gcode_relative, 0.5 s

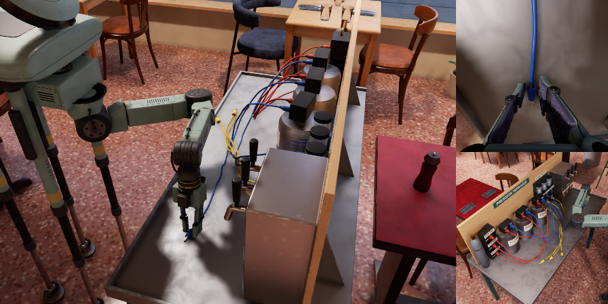R 635 -183 22, 5 -19 -98, 100 -7 7, 26. Base. Camera 978 -901 922, -24 75 -62, 95 30 0

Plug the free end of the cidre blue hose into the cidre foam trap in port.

G91 G1 X-0.3 Y-0.1 Z-2.2 A-0.1 B0.0 C-0.5 S0.4
